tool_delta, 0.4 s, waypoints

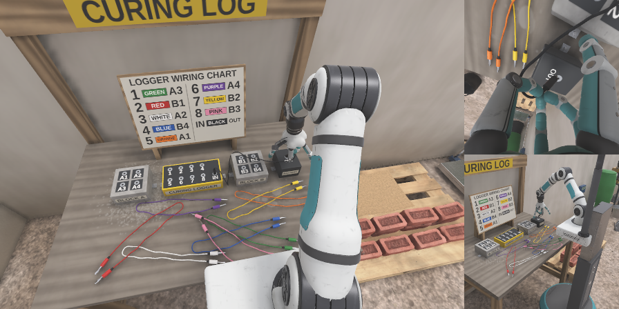R 268 748 632, 16 99 0, 35 -6 94, 1, tips 0 -10 133, 92 -30 144, 7 8 132, -4 3 134, -91 -30 144. Base. Camera 896, 0 76 64, 100 0 0

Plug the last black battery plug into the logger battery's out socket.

R499537506493491440499t500507494i497501502m495495496r506494495l501500500 B500500500
